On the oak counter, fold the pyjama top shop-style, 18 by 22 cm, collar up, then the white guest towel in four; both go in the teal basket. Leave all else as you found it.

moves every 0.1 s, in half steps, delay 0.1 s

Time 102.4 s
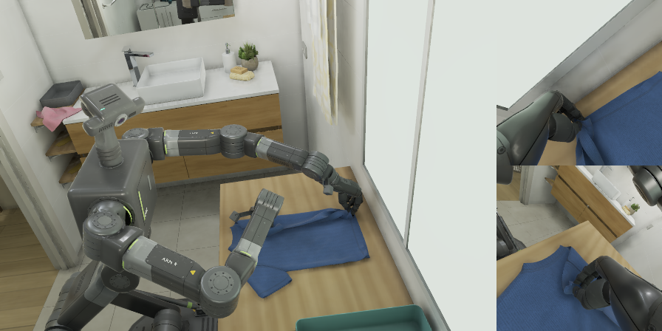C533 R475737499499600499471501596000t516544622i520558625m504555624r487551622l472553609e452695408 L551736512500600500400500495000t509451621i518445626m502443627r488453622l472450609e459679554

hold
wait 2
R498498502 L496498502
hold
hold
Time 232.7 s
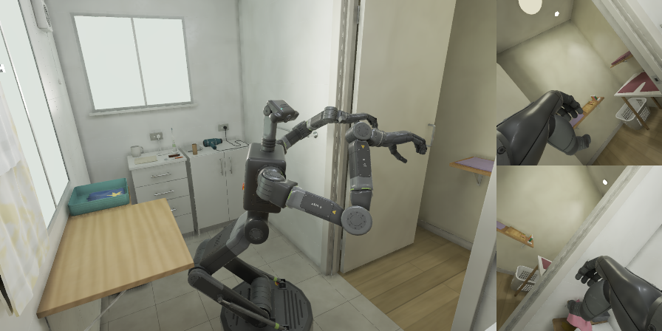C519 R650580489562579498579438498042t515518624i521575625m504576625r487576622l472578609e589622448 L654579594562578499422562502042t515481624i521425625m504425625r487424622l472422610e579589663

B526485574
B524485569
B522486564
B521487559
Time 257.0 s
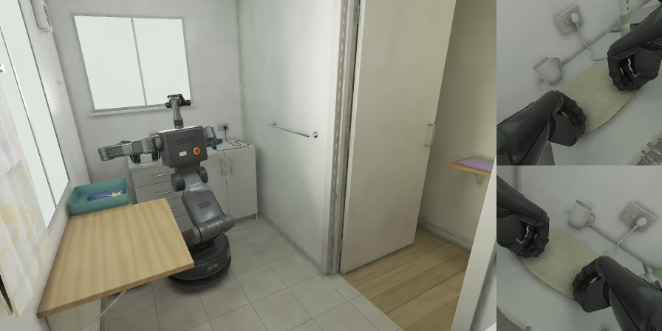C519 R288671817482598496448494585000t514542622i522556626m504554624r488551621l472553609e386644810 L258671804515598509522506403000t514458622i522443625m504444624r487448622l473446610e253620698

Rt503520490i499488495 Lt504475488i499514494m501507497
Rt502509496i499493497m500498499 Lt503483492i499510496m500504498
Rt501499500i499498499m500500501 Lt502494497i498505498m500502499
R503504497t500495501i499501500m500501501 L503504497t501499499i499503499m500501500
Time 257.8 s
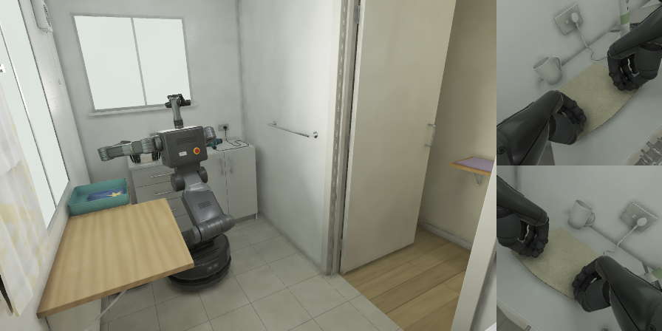C519 R288671817483598495448495585000t514541622i522556626m504556624r488553622l472556609e386644810 L258671804516598509522505402000t514455620i523444625m504445624r487446621l472444610e253620697

R504474499t500490501i499508500m500508500r500508500l500509500 L504472499t500512502i499492501m500492501r500491500l501493500
R505470497t501497500i500502499m500503500r500504500l500504500 L504470499502498501500t500504501i499497500m500497500r501497500l500497500
R505466497502500501500t501494500i500505499m500506500r500507500l500507500 L503466497t500506501i500494500m500494500r500494500l500493500
R505462497t500498500i500502500m500503500r500503500l500503500 L501462496t501502500i500499499m500498500r500498500l500497500
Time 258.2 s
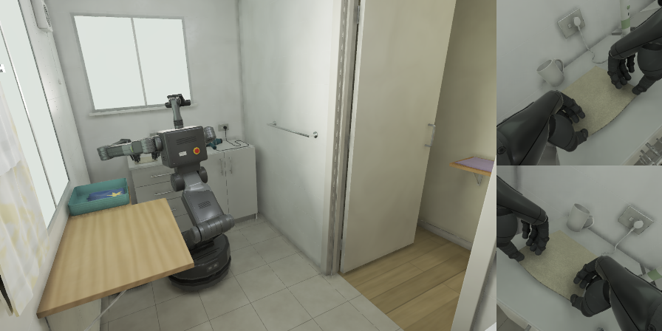C519 R289666817482598495448495585021t514529624i522565626m504564625r487564622l472566609e386643811 L258667804516598509522506403021t514472624i522435626m504436626r487435622l473435610e253618697

R505458497501500503500t500496501i499504500m500505500r500505500l500505500 L501458496500498500500t501504500i500496499m500495500r500496500l500495500
R509454499501500503500 L504454495502496501500t501501500i499499499m500498500r500499500l500498500
R516444501506500502500 L505444491506494502500t500502500i499497500m500497500r500497500l500497500
R526434504508498501500t501499500i500501500m500502500l501502500e508470520 L504438487507492504500m500498500
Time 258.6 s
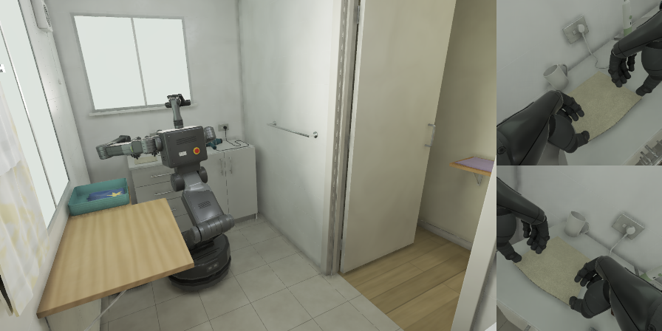C519 R290658816481598496448493585029t514525624i521569625m504569625r487569622l472571609e385640812 L258658803515598510524507403029t515475624i521431625m504432625r487431622l473429610e252615696

R537422508512498502500i500501500r500501500e517464526 L506430481508490507500
R549418511515498505500t500499500i500501500l500501500e525466527 L505424478512488510500t500501500m500499500r500499500l500498500e495468471
R556410514519498506500e533466529 L506416475513484511500m500499500
R560408515520496504500t500498500i500501500r500501500l500501500e535462528 L509414471515484513500t500502500i500499500m500499500r500499500
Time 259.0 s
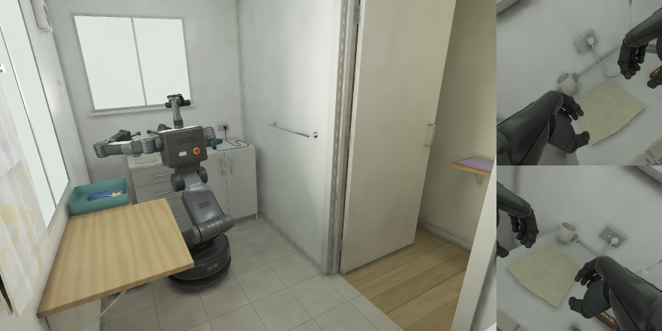C519 R296643818479598505447485584031t515524624i521570625m504571625r487571622l473573609e389633817 L258644800510598518530514406031t515476624i521430625m504430625r487429622l473428610e251610690

R563408518520496504500t500499500e537460529 L509414471515484513500
R563414520520498504500t500499500i500501500m500501500r500501500 L509416473513484512500m500499500r500499500
R560420523517500505500 L508422475513484512500
R555422524515498505500t500499500i500501500r500501500l500501500 L507422477513486512500i500499500r500499500l500499500
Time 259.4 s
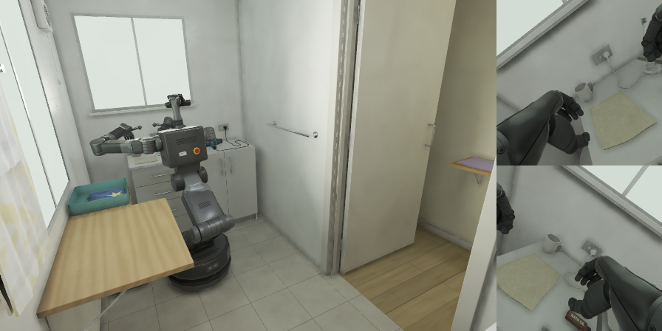C519 R309625822476595518446471579033t515523624i521571625m504571625r487572622l473574609e397625823 L259627794498596529540527412034t515478624i521429626m504429625r487428622l473426610e251605684

R555426526515498505500 L507426477511488512500
R555428526515500505500t500499500i500501500m500501500 L507426479511488512500t500501500m500499500r500499500
R554434528515500505500 L507430479509488511500
R553436530513500504500t500499500i500501500r500501500l500501500e548470513 L506434481509488511500t500501500i500499500m500499500r500499500l500499500
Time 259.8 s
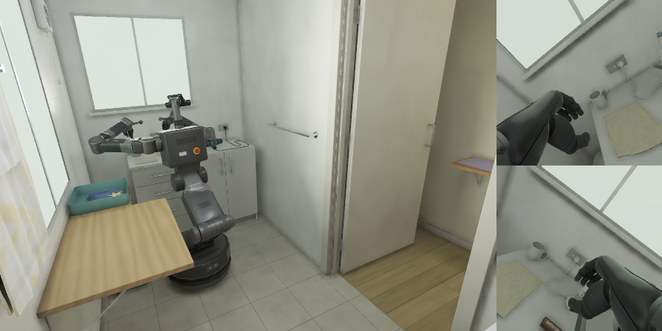C519 R320609828472592529447460575035t515522624i521572625m504572625r487573622l473575609e405619826 L260611790487592537545538419035t515478624i521428626m504428625r487427622l472426610e251601681

R552440529513500506500 L508436482510490509500
R552442529513500506500t500499500m500501500 L507438483510490509500t500501501m500499500
R550450528511500504500 L507444483510490509500i500499500e503476499
R545452529510500503500t500499500i500501500r500501500l500501500 L507446485509492511500t501501500r500499500l500499500
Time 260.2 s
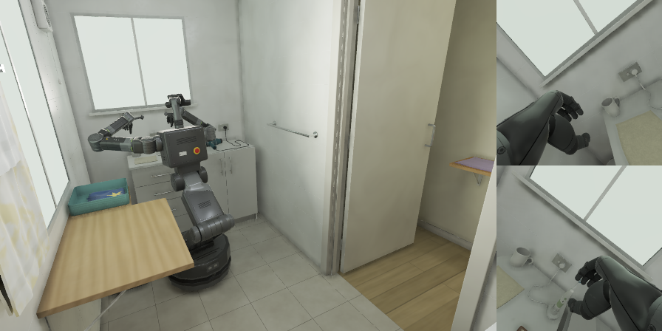C519 R330596834468587537449451571037t515521624i521573625m504573625r487573622l473575609e414614828 L260598786477588541548547426037t514479624i521427626m504427626r487427622l472425610e251596681

R543454529509500505500 L505448485507492511500
R540456525509500505500t500499500i500501500m500501500l500501500 L505452485506492508500t500501500i500499500m500499500l500498499
R539462523509500505500 L506458487506492506500t500501500
R533468521508502502500 L506464489506494506500l500499500
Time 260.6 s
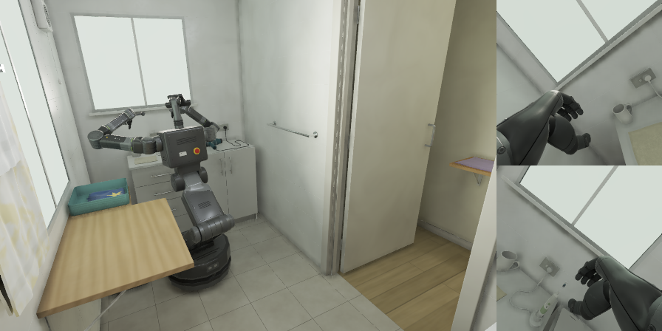C519 R339587841466583543450445567038t515520624i521574625m504574625r487574622l472576609e422611829 L260588783469584545549554432039t515480624i521426626m504426626r487426622l472424609e252592681

R521480513506502502500 L502476492
hold
L501498498
hold
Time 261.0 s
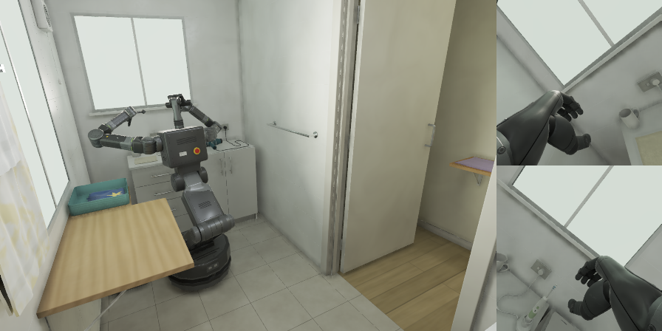C519 R343583844465581547452441565039t515520624i521574625m504574625r487574622l472576609e426610829 L261582782465582546549558435040t515481624i521426626m504426626r487426622l472423609e252590682

hold
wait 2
R501500496
hold
hold
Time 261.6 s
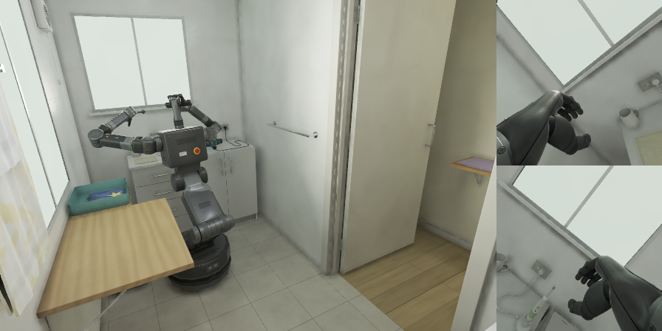C519 R343583844465581547452442565039t515520624i521574625m504574625r487574622l472576609e426610829 L261583782465582546549558435040t515481624i521426626m504426626r487426622l472423609e252590682

hold
B500500498
B499499493
B499498486
B498498479
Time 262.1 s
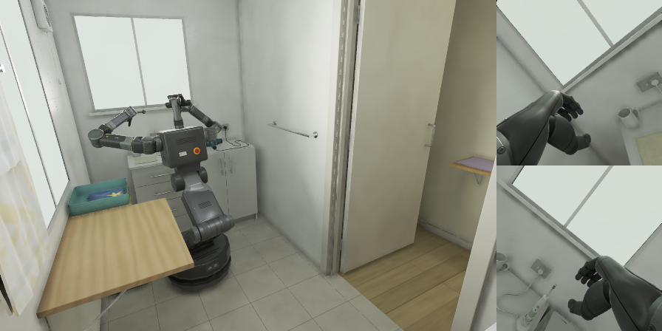C519 R344583844466581547452442566039t515520624i521574625m504574625r487574622l472576609e427610829 L261583783466582546549558434040t515481624i521426626m504426626r487426622l472423609e252590683

B497497472
B496496465
B495496458
B495495451
